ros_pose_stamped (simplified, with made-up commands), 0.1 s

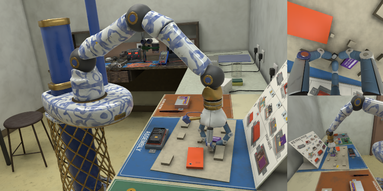R 601 156 3, 0 0 -100, -36 93 0, 20, tips 0 -18 132, 16 9 132, -15 9 132. Base. Camera 1035 -498 474, -73 61 -32, 66 74 -10
pose: {position: {x: 0.6006, y: 0.1560, z: 0.0035}, orientation: {x: -0.184, y: 0.983, z: 0.002, w: 0.001}}
gripper: {position: 0.0196}
thumb: {thumb_x: 0.0000, thumb_y: -0.0180, thumb_z: 0.1324}
index: {index_x: 0.0156, index_y: 0.0090, index_z: 0.1323}
middle: {middle_x: -0.0151, middle_y: 0.0088, middle_z: 0.1324}
base: {forward: 0.0000, left: 0.0000, turn_left: 0.000}

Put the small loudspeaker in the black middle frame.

pose: {position: {x: 0.6006, y: 0.1560, z: 0.0036}, orientation: {x: -0.184, y: 0.983, z: 0.002, w: 0.001}}
gripper: {position: 0.0123}
thumb: {thumb_x: 0.0000, thumb_y: -0.0130, thumb_z: 0.1324}
index: {index_x: 0.0116, index_y: 0.0070, index_z: 0.1323}
middle: {middle_x: -0.0111, middle_y: 0.0068, middle_z: 0.1324}
base: {forward: -0.0001, left: 0.0001, turn_left: 0.000}
